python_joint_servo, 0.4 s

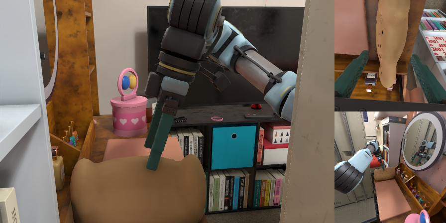R joints 76 71 124 138 111 -91 -109, 505 -169 141, 30 -1 -96, 4 100 0, 80. Torso joints 519. Camera 547 316 353, -14 -95 -28, -99 14 0
arm.servo_j([1.335, 1.239, 2.157, 2.406, 1.943, -1.580, -1.907])
arm.gripper.move(0.080)
torso.move(0.519)

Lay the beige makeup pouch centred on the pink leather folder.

arm.servo_j([1.309, 1.287, 2.017, 2.437, 1.801, -1.522, -1.897])
